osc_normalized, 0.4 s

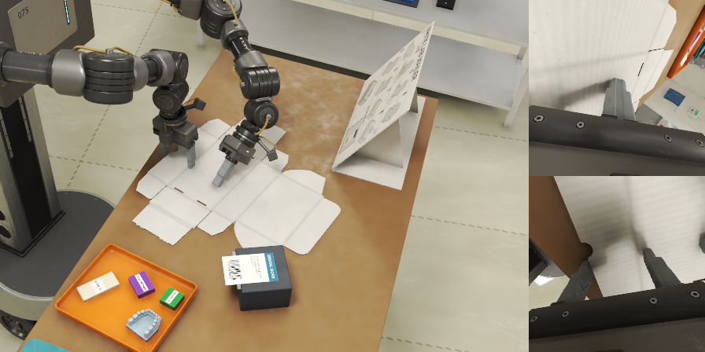R 464 41 839, 9 -1 -100, 99 -13 9, 73. L 594 19 835, -19 -72 -67, -10 -66 74, 0. Base. Camera 1129 -1029 2067, -25 65 -71, 90 43 7

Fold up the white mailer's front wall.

[-0.003, 0.001, 0.099, -0.028, -0.194, -0.003, -0.28, 0.000, 0.000, 0.000, 0.000, 0.000, 0.000, 0.99, 0.000, 0.000, 0.000]
